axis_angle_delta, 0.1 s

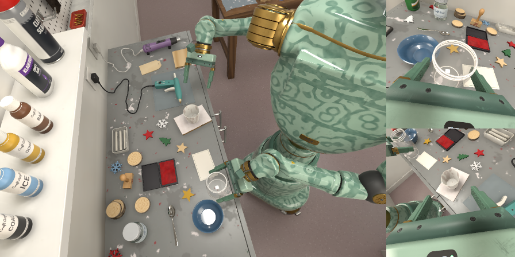R 114 -470 157, 66 14 -73, 21 -98 0, 94. L 420 -195 60, 62 -58 -53, -69 -72 -1, 96. Camera 568 -83 833, -34 -36 -87, -55 82 -12

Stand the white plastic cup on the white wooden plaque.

right position: 0.0 0.0 0.0
left position: -0.5 0.5 0.5; rotation: -0.62 -0.70 0.34 0.2
